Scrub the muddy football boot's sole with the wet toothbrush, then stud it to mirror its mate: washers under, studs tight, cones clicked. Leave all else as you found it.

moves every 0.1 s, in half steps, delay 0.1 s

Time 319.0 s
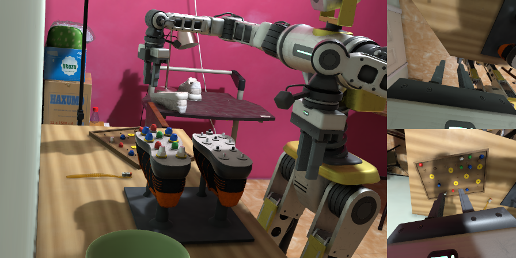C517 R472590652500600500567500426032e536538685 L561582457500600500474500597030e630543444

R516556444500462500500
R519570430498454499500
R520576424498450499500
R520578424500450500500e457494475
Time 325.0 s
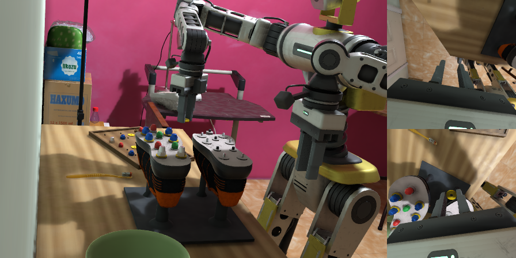C517 R505592565499600500552500585024e498524638 L561582457500600500474500597030e631542444

R543448401500454500500
R546462398500454500500
R548474394500454500500
R549488393501452498500e516496387
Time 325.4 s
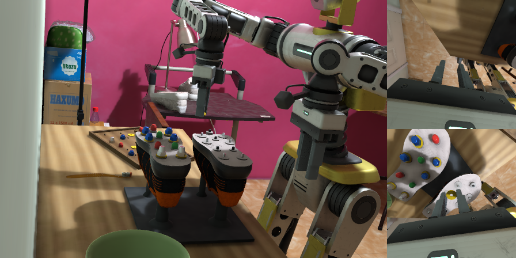C517 R515582543499600500519500598024e496518615 L561582457500600500474500597030e630542444

R547498392498452499500
R545506397498456499500
R540512408500462500500
R528528436497470501500
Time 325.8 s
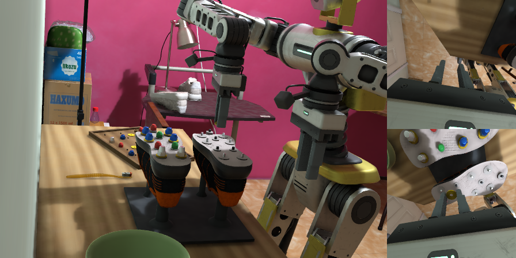C517 R525582520500600501484499599024e502519591 L561582457500600500474500597030e630542444

R514546467497480501500
R503546488
R499534497
R498518499498500499500
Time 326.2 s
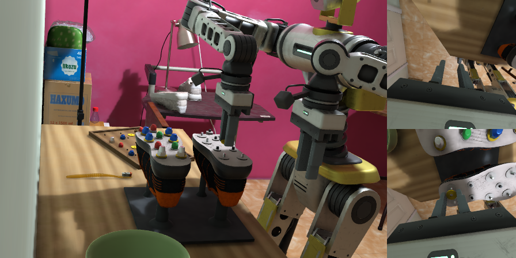C517 R528589513500600500472500596024e505524581 L561582457500600500474500597030e630542444

hold
hold
R500500500
hold
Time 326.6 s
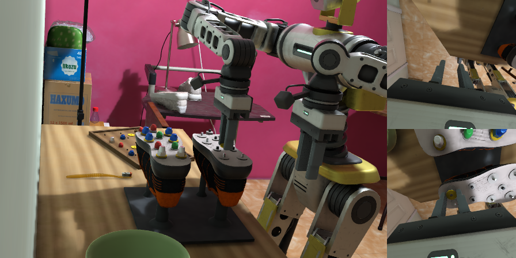C517 R528591513500600500472501596024e505525581 L561582457500600500474500597030e631542444

hold
hold
R500502500500500500495
R500506500
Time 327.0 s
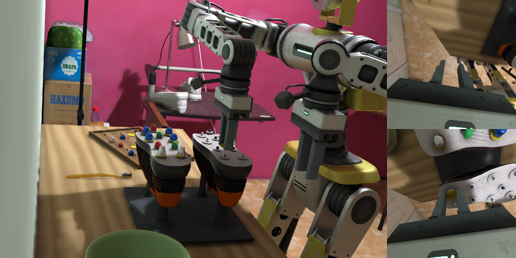C517 R528591513500600500472501596024e505525581 L561582457500600500474500597030e631542444

R500510500502500501504
R502512501
R502512501
R502510501
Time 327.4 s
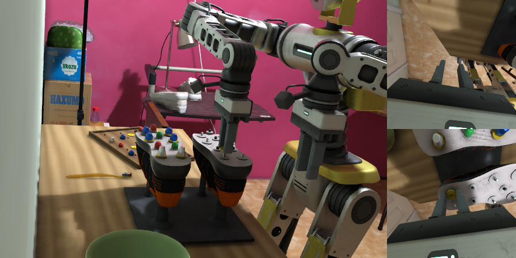C517 R528594513500600500472500596023e505526580 L561582457500600500474500597030e631542444

R500510500
R500510500
R500510500
R500512500
